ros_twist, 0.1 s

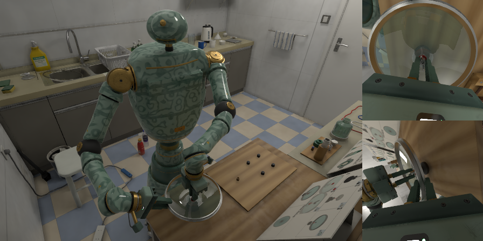R 473 -217 81, 9 85 -51, -2 -51 -86, 15. L 482 -108 73, 1 1 -100, 100 5 1, 15. Base. Camera 916 -379 771, -74 37 -56, 46 89 -1

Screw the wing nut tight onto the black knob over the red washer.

right_twist: {linear: {x: 0.000, y: 0.000, z: 0.000}, angular: {x: 0.00, y: 0.00, z: 0.00}}
right_gripper: {position: 0.000}
left_twist: {linear: {x: 0.001, y: 0.000, z: 0.000}, angular: {x: 0.03, y: 0.07, z: -0.05}}
left_gripper: {position: 0.050}
cmd_vel: {linear: {x: 0.000, y: 0.000}, angular: {z: 0.00}}
